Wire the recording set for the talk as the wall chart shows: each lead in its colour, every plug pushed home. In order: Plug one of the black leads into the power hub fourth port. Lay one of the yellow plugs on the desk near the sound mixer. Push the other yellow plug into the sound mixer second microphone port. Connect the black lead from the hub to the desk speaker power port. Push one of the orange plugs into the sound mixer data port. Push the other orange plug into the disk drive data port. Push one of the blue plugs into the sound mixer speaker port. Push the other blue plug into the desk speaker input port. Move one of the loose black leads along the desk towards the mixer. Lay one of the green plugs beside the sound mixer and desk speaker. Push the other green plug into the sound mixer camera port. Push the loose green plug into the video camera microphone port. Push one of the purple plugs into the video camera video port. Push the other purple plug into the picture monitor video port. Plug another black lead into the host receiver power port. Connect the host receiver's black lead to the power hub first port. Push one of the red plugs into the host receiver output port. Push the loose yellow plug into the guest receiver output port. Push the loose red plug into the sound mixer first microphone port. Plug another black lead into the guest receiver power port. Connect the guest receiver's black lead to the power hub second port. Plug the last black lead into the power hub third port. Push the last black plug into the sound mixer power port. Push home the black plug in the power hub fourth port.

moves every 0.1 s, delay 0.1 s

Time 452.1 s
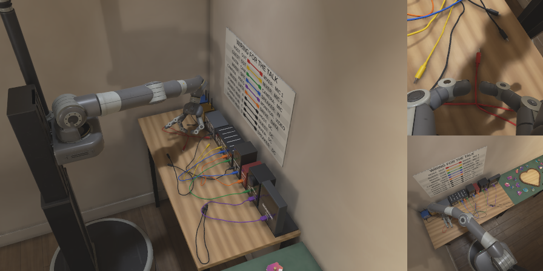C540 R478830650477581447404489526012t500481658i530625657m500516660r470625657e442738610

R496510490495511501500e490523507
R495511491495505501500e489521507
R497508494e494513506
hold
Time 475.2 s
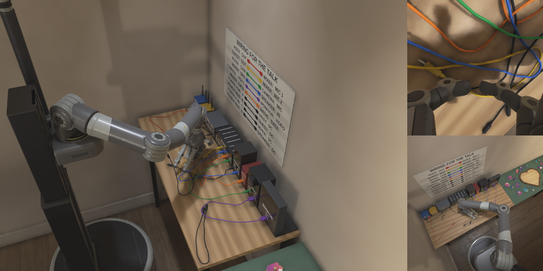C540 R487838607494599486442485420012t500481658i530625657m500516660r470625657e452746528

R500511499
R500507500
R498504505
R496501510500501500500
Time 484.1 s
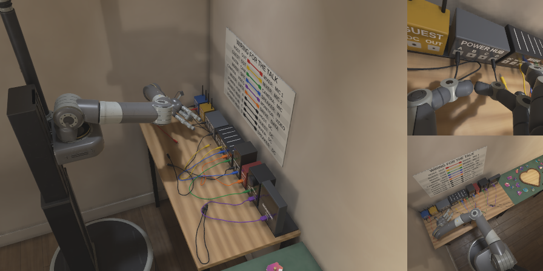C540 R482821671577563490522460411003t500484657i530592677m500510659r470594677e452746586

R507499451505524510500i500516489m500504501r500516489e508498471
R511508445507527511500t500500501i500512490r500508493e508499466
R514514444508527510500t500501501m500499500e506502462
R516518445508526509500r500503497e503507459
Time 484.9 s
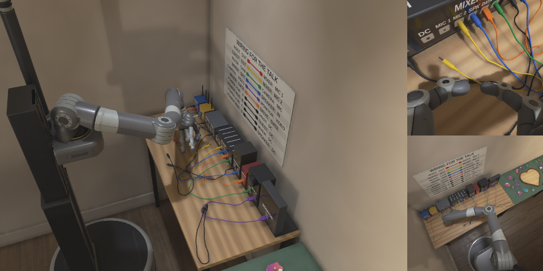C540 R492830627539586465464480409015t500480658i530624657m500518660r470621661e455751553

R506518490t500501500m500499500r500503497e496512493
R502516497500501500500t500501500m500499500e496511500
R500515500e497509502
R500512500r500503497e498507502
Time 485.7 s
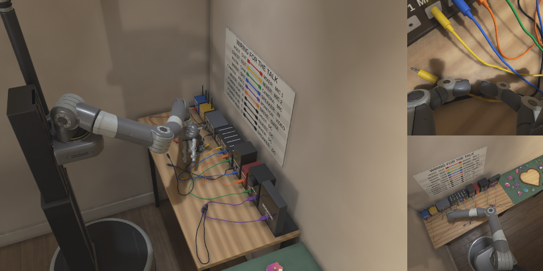C540 R494842623536587465460481410013t500481658i530624657m500517660r470618663e453757553

R492500485t500501499r500507493
R491500482r500503497
R492501484e497502484
R494500489
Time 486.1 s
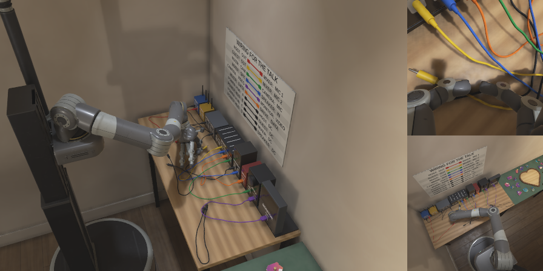C540 R491842617536587466460481410013t500481658i530624657m500517660r470624657e453757546

R497495494
R499489498
R496484501e504490500
R492480504e504489501
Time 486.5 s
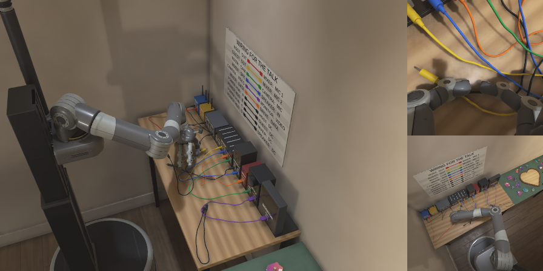C540 R489840614536587466460481410012t500481657i530624657m500517660r470625656e453755543

R493486504
hold
R500500500
hold
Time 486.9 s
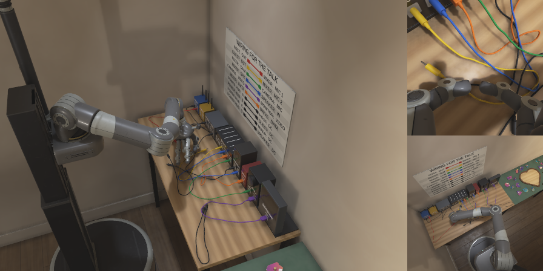C540 R486834615536587466460481410012t500481657i530624657m500517660r470625657e454752543

hold
R501499504500495498500
R502498508500489496500
R503498512501484494500e496508491
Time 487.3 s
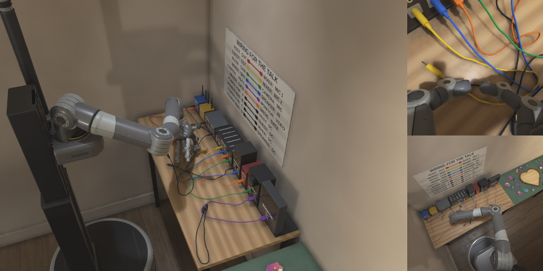C540 R487834616538586466463481409012t500481657i530624657m500517660r470625657e454752543

R504497514502480492500t500498500m500502500e494511486
R504498515503479492500e495506484
R504499515503479492500e495503482
R504499514504479492500e495501481
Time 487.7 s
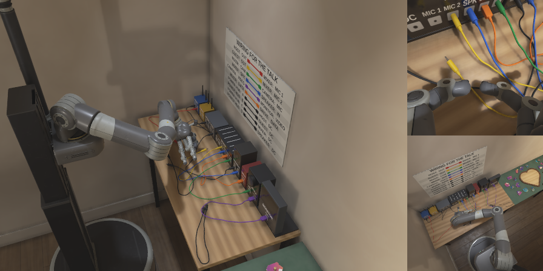C540 R489833622554582481488486402015t500480658i530624657m500518660r470625657e452755539

R504500512504481493500e496498481
R504502509504486494500
R502504506503491496500
R501503503502495498500
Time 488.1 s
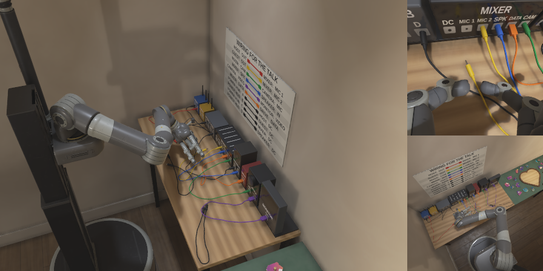C540 R491833628565576501513491401016t500479658i530624657m500519660r470625657e451755532

R500501501501498500500
hold
R500500500
R502501500
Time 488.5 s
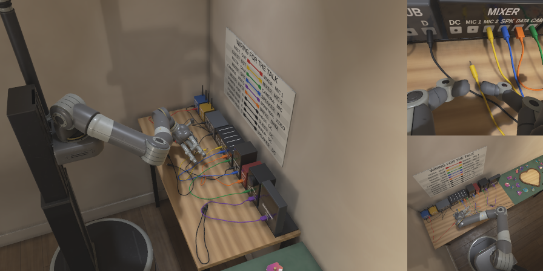C540 R491834629566575505517492402016t500479658i530624657m500519660r470625657e451754531

R508505500
R514510501
R515515501
R511516501e502499506
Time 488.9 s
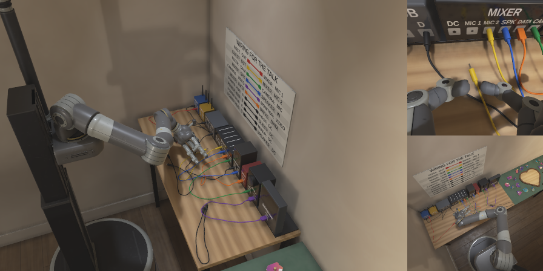C540 R495837629566575505517492402016t500479658i530624657m500519660r470625657e451755532

R505513501e504494507
R502510500e504493506
R501507499e502497504
Re501498501
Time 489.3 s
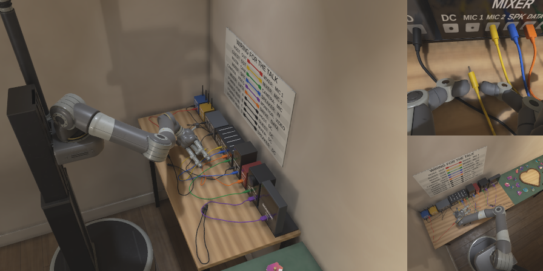C540 R498842630566575505517492402016t500479658i530624657m500519660r470625656e452753535

R499503500501500500500r500499501
hold
Rt500499501r500498502
Rt500504501m500496500r500498502
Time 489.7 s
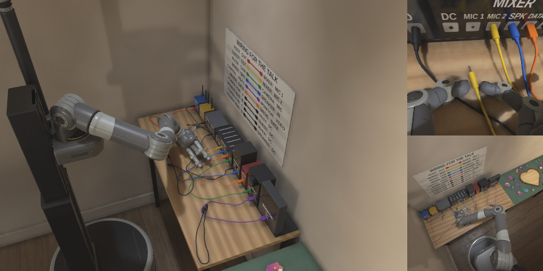C540 R498843630566575505517491402016t500479657i530624657m500519660r470626655e453752536

Rm500495500
Rt500505500m500495500r500499501
Rt500505500m500495500
Rm500495500
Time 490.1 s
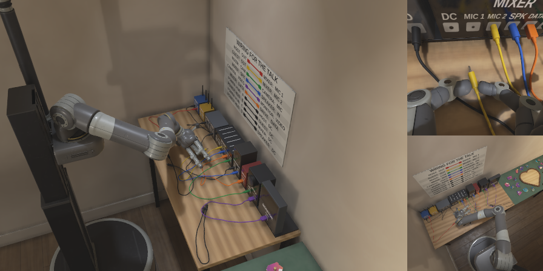C540 R498843630566575505517491402008t500483658i530624657m500514660r470626655e453752536

Rt500499500m500495500
Rt500503497i500498502m500493496r500496503
Rt500505497i500497503m500493496r500495505
Rt500506497i500495504m500493496r500493506
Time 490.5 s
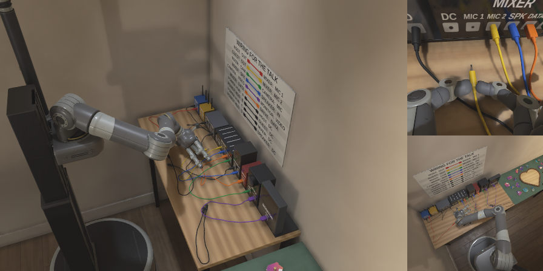C540 R498843630566575505517491402005t500483658i530623658m500511660r470626656e453752536

Rt500506497i500494505m500492496
Rt500507496i500494505m500491495r500493506
Ri500495504r500493506
Rt500508496i500495504m500490495
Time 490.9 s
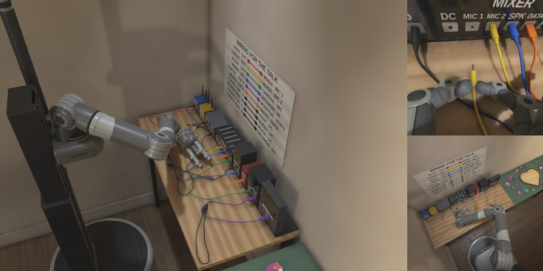C540 R498843629566575504517490402005t500483659i530617663m500511660r470625657e453752536

R500501500i500495503m500489494
R500491500
R499477500501500500500t500509495i500497502m500487493r500493506
R497464501498499499500t500510494i500498502m500486492r500492506e504482495
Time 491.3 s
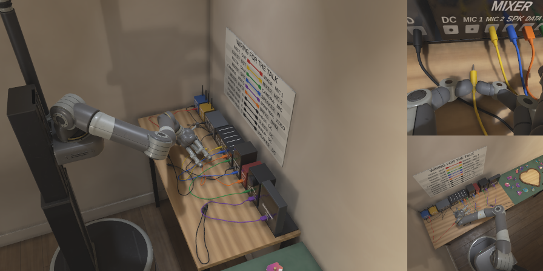C540 R498840630566575505517491402004t500484659i530611667m500511660r470620661e453751535

R491460506496497499500i500496503r500492506e506480503
R478476519493496499500t500511494i500495503m500485491r500492506e508488523
R466496532491496499500t500511493r500492505e507503543
R465501542491496498500m500483490r500495503e505508555
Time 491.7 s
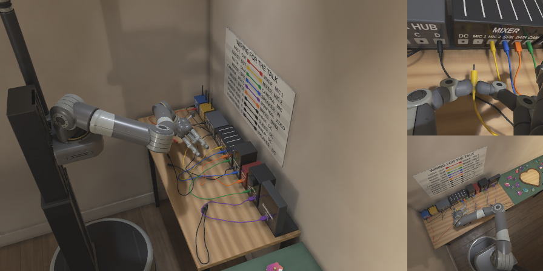C540 R491827635567574502522484404004t500484659i530607670m500511660r470611668e455744538

R469497547492496497500t500512493r500497502e502507561
R476497550495497498500i500499501m500482489r500497502e498507560
R482499553497499500500t500511493i500495503m500484490r500494503e495505556
R488500554t500509494i500493504m500487492r500494503e491505555
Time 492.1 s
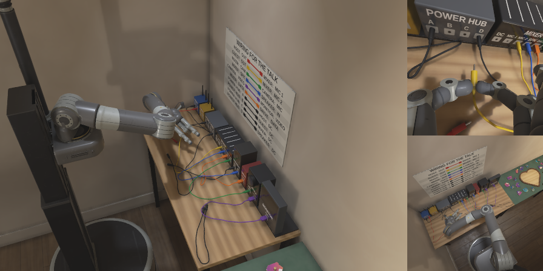C540 R479827656569572498526473407004t500484659i530606671m500511661r470606671e456747563

R492499554t500510494m500485491r500494503e488505552
R494496554t500512492i500495502m500483489r500494503e486502549
R499495552t500513491m500480487r500494503e485499546
R511505541t500515490i500496501m500478485e486503534
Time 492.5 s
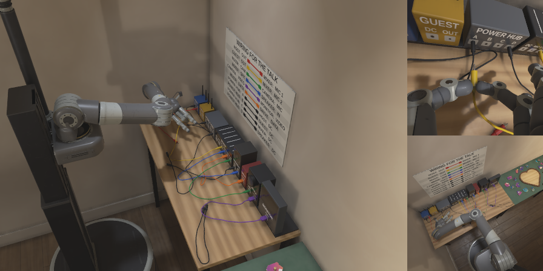C540 R475826680569573497525472407004t500484659i530598675m500511661r470598675e451749587

R521516528i500498501m500477485e488507522
R524518516t500516490i500501500m500477484r500501500e492507511
R519515508501498499500t500516489m500476483
R511509503t500517489r500501499
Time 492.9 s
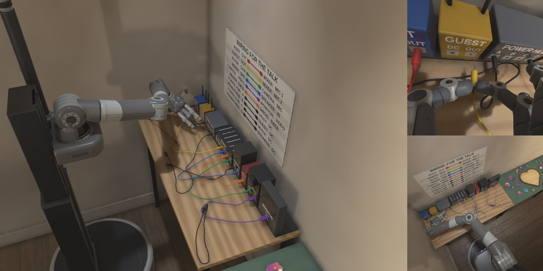C540 R483832691569573496525472407004t500484659i530597675m500511661r470597676e445751600

Rm500475483
Rt500516489i500499500m500476484r500499500
Rt500513492i500496501m500481488r500497501
R501501500501499500500t500509494i500495502m500486492r500495502
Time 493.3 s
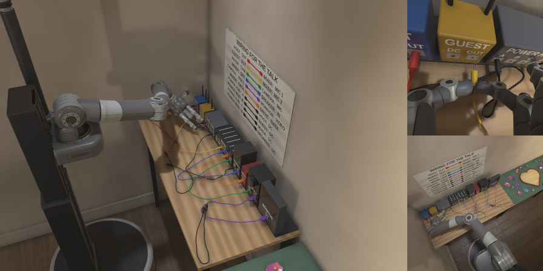C540 R485833692569572498526472408004t500484659i530596675m500511661r470596675e444752600

R504502501501496500500i500497501m500487492r500497501
R508503502501493500500i500500501r500499501
R508502501500495500500i500501500r500501500
R506501501500498500500t500511493m500484490
